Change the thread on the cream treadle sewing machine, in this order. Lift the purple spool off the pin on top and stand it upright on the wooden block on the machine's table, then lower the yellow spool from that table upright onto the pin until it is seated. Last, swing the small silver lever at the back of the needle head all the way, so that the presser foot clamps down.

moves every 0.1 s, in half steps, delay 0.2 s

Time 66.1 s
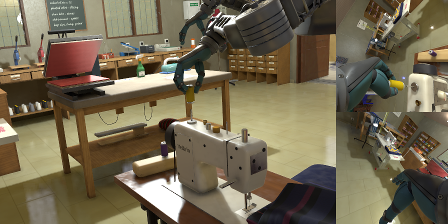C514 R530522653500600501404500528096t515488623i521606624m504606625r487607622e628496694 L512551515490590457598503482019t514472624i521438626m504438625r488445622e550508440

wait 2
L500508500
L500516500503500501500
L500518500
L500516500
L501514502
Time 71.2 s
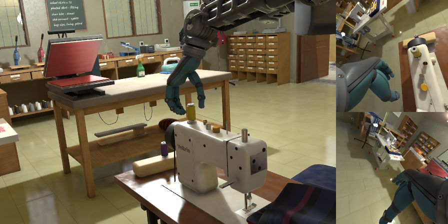C514 R530522653500600501404500528096t515488623i521606624m504606625r487607622e628496694 L511560477524593472584465458044t515483624i521424625m504424625r488423622e580478417

L537550411515514471500e529484493
L539556414517514472500
L539564422517514472500
L538570430518514474500
L529574450518514476500
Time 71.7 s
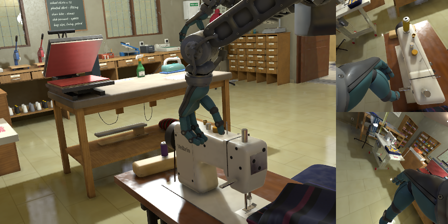C514 R530522653500600501404500528096t515488623i521606624m504606625r487607622e628496694 L522574453545587481566453441044t515483624i521424625m504424625r488423622e585474416

L521570467514512481500
L512552482510508486500
L506532491506504491500
L502516496502502496500
hold
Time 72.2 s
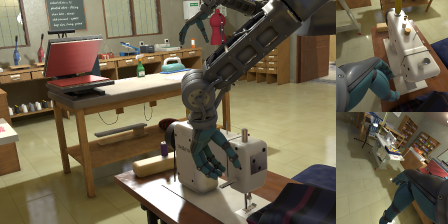C514 R530522653500600501404500528096t515488623i521606624m504606625r487607622e628496694 L528589445558581487552451430044t515483624i521424625m504424625r488423622e579483418

hold
hold
L500508500
L499518498
L498528501
L498534501
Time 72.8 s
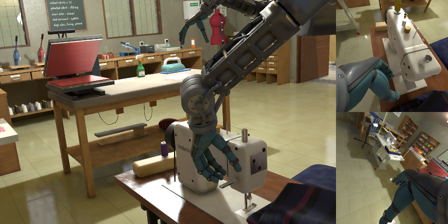C514 R530522653500600501404500528096t515488623i521606624m504606625r487607622e628496694 L528591445558580486552451430044t515483624i521424625m504424625r488423622e578485418

L500536500
L503534501
L504532502
L509532506
L513530508
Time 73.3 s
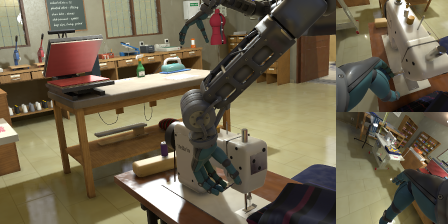C514 R530522653500600501404500528096t515488623i521606624m504606625r487607622e628496694 L528600445558580487552451430044t515483624i521424625m504424625r488423622e574490420

L517526511
L517520511
L513514508
L508506504
L503502501
